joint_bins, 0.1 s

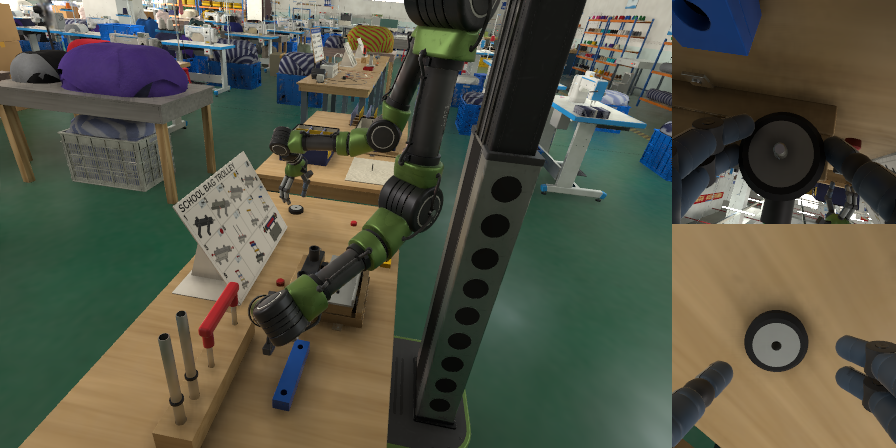R joints 4 8 76 -35 -102 -65, 475 -305 66, 1 2 -100, 51 86 2, 69, tips 0 -44 146, 12 43 147, -12 43 146. L joints 50 -4 76 53 -91 136, 315 291 58, -19 -75 -63, 98 -14 -14, 49, tips 0 34 145, 12 -28 146, -12 -35 147. Torso joints 707. Base. Camera 137 957 685, 12 -87 -49, -98 -18 7

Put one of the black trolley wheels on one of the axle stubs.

129 128 128 128 128 127 142 128 128 128 128 128 128 128 128 128 128 128 128 128 128 128 105 128 129 128 128 126 128 128 126 128 128 128 128 128
